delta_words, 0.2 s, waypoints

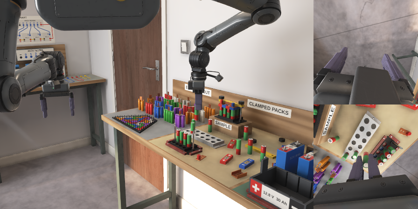R 178 360 1245, 1 100 0, -18 0 -98, 17. L -394 339 1114, 0 100 0, 98 0 18, 94. Base. Camera 523, -1 27 96, 100 2 0

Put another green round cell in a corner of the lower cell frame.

R left 13 down 22 near 47 tipaway 0 close 8 L right 0 tipaway 0 B500500500
